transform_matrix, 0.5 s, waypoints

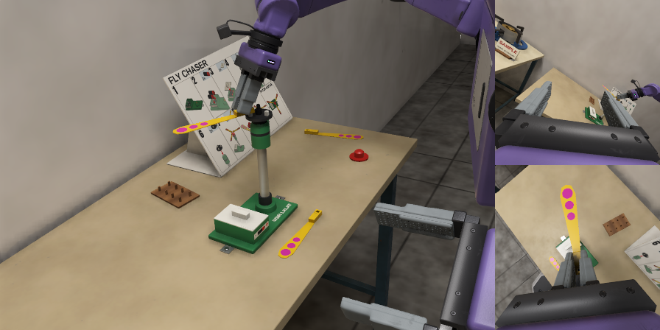R 572 -31 280, 32 32 -89, 72 -69 1, 14. L 251 484 349, 97 -22 -7, -17 -89 43, 94. Base. Camera 220 872 670, 32 -82 -48, -94 -32 -8
right matrix: 0.618 0.719 0.317 0.572 0.644 -0.695 0.319 -0.031 0.450 0.007 -0.893 0.280; gripper: 0.014
left matrix: 0.158 -0.170 0.973 0.251 0.409 -0.885 -0.221 0.484 0.899 0.432 -0.070 0.349; gripper: 0.094
base: 0.000 0.000 0.000

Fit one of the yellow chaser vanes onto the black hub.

right matrix: 0.615 0.725 0.310 0.572 0.648 -0.689 0.324 -0.031 0.449 0.002 -0.894 0.270; gripper: 0.000
left matrix: 0.157 -0.170 0.973 0.251 0.409 -0.886 -0.221 0.483 0.899 0.432 -0.070 0.349
base: -0.001 0.000 0.001
